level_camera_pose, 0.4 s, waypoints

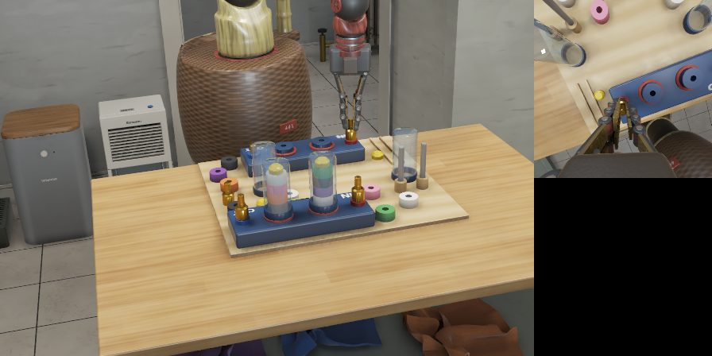R 159 669 1669, 0 100 -1, -99 0 10, 10. Base. Camera 769, -2 44 90, 100 6 0
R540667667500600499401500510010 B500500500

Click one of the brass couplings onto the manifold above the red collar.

R540670667500600499401500510000
